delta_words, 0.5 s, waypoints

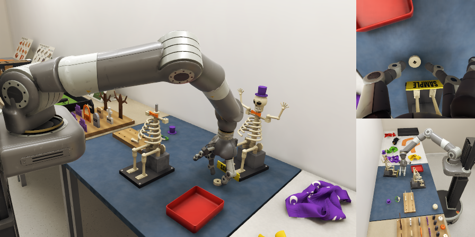R 193 592 906, -3 100 4, -50 -5 86, 49, tips 0 -37 176, 30 125 156, 0 35 178, -30 125 157. Base. Camera 636, 2 37 93, 100 -5 0

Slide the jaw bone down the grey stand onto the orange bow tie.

R down 19 tipaway 0 open 1t500500500i500500500m500500500r500500501
